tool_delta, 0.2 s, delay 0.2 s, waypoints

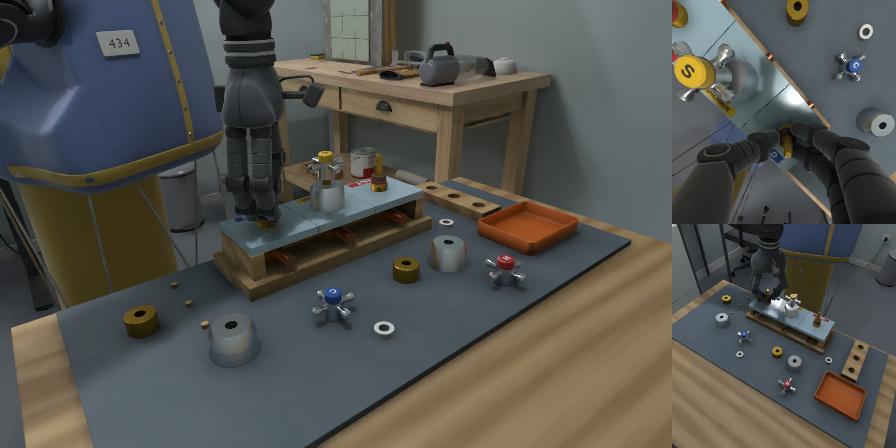R -103 235 572, 0 100 0, -16 0 -99, 11, tips 0 -17 177, 15 18 179, -15 16 178. Camera 1165, -1 43 90, 100 3 0

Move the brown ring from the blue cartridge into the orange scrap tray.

R500500471500500501489t500506498i500493497m500495498
